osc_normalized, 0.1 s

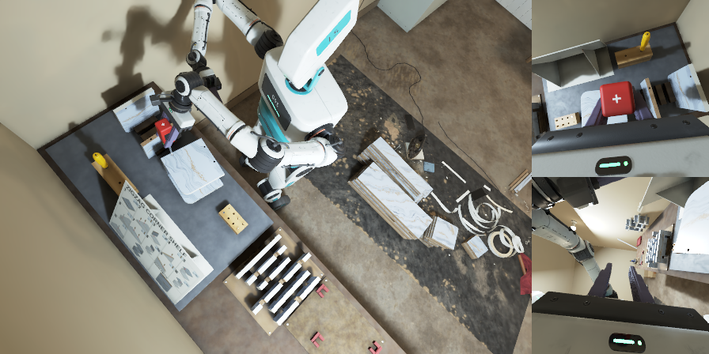R 339 -23 365, 2 100 0, -1 0 -100, 40. L 553 -40 332, 43 7 -90, 17 -99 0, 42. Base. Camera 603 461 1317, -30 -22 -93, -88 44 18

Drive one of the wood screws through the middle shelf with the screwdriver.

[0.000, 0.000, 0.000, 0.000, 0.000, 0.000, 0.38, -0.005, 0.003, 0.003, 0.000, 0.000, 0.000, 0.50, 0.000, 0.000, 0.000]
